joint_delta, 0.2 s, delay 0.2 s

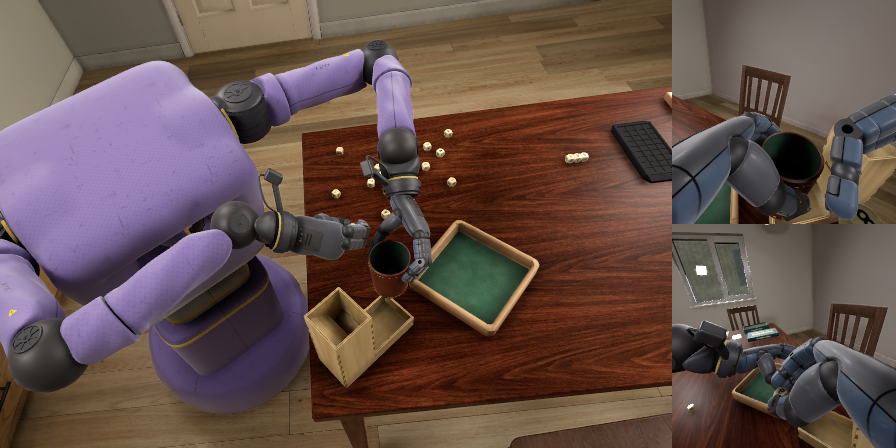R joints 116 -3 -87 93 -127 47 -67, 499 245 963, -15 72 -67, 96 28 9, 10, tips 17 25 105, 26 51 107, 7 51 107. L joints 103 81 -82 122 -95 35 -110, 567 268 912, 12 -75 -64, -99 -16 -1, 63, tips 16 -3 105, 26 -82 106, 7 -82 106. Torso joints 148. Camera 878 -11 1574, -53 31 -79, 62 78 -10

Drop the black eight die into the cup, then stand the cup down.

R527482480408569463451490t499505499i500497499m500499500 L498557505545548498454485t501490500i500507500m500504500
